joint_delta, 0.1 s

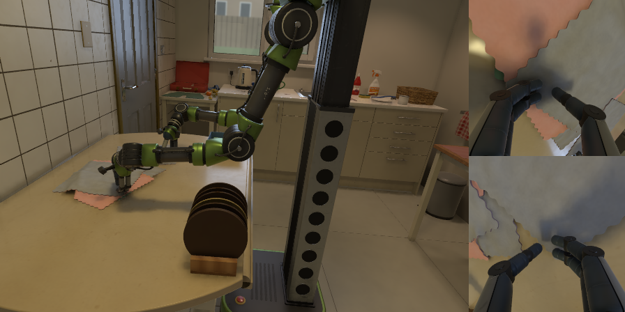R joints 8 9 83 55 -81 98, 560 -162 808, 10 26 -96, -33 -90 -28, 14, tips 0 -16 146, 12 15 146, -12 15 146. L joints 5 14 72 60 -53 105, 657 155 805, 29 -28 -91, 65 -65 40, 14, tips 0 16 146, 12 -15 146, -12 -15 147. Torso joints 656. Base. Camera 185 1120 1342, 4 -93 -36, -100 -6 6

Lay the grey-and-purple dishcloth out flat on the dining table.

R499501488502506491501t500500500i500500500m500499501 L500500499501500499501t500500500i500500500m500497501 B500500500
